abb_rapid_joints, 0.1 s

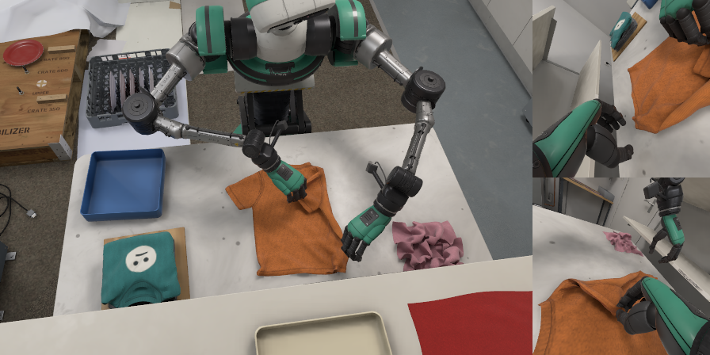R joints 89 46 -82 118 64 -49 32, 496 14 45, -5 19 -98, 69 72 11, 0, tips 13 46 121, 17 58 126, 4 56 125, -13 50 122, -28 52 109. L joints 103 38 -82 69 99 -57 -49, 711 147 101, 27 10 -96, -33 94 0, 36, tips 15 -21 124, 21 -72 125, 4 -73 125, -13 -73 122, -27 -75 109. Torso joints 123. Base. Camera 1097 -156 1093, -53 7 -85, 10 99 2
T_ROB_R: MoveAbsJ [89.4,45.5,-81.7,117.6,64.4,-49.3,31.9], vmax, fine, tool0;
T_ROB_R: g_MoveTo 0.0;
T_ROB_R: Set_thumb [13.0,46.0,121.3];
T_ROB_R: Set_index [16.9,58.3,126.0];
T_ROB_R: Set_middle [3.9,55.5,125.0];
T_ROB_R: Set_ring [-12.7,49.7,122.1];
T_ROB_R: Set_little [-27.6,51.8,109.1];
T_ROB_L: MoveAbsJ [103.2,37.5,-81.9,69.3,99.1,-56.6,-48.9], vmax, fine, tool0;
T_ROB_L: g_MoveTo 36.1;
T_ROB_L: Set_thumb [15.3,-21.4,124.4];
T_ROB_L: Set_index [21.3,-72.3,125.4];
T_ROB_L: Set_middle [4.0,-72.6,125.2];
T_ROB_L: Set_ring [-12.5,-72.9,121.7];
T_ROB_L: Set_little [-27.3,-75.0,109.4];
Set_torso [122.7];
Set_base [0.0,0.0,0.0];

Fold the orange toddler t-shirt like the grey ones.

T_ROB_R: MoveAbsJ [89.2,45.8,-81.6,117.7,64.8,-48.9,31.4], vmax, fine, tool0;
T_ROB_R: Set_thumb [18.8,68.5,109.4];
T_ROB_R: Set_index [19.3,38.2,117.7];
T_ROB_R: Set_middle [4.9,46.6,120.6];
T_ROB_R: Set_ring [-12.7,49.6,122.0];
T_ROB_R: Set_little [-27.6,52.5,109.1];
T_ROB_L: g_MoveTo 35.8;
T_ROB_L: Set_thumb [15.5,-21.2,124.7];
T_ROB_L: Set_index [21.3,-71.8,125.9];
T_ROB_L: Set_middle [4.0,-72.7,125.2];
T_ROB_L: Set_ring [-12.5,-73.2,121.7];
T_ROB_L: Set_little [-27.2,-75.2,109.4];
Set_base [0.1,0.0,0.0];
